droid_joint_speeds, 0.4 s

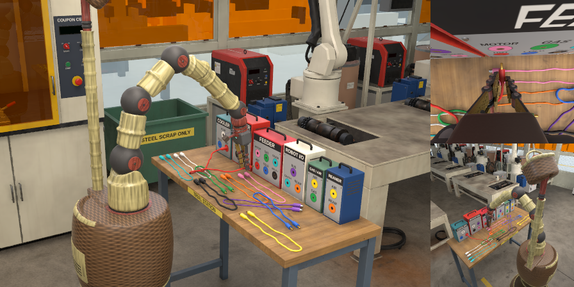R joints -8 13 28 93 -2 35 9, 640 78 68, 19 0 -98, 0 -100 0, 14. Torso joints 170. Base. Camera -619 -1742 958, 49 81 -34, 86 -51 1

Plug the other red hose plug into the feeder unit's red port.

[0.01, 0.04, -0.01, -0.05, 0.00, 0.02, 0.00, 1.00, 0.000, 0.000, 0.000, 0.000]
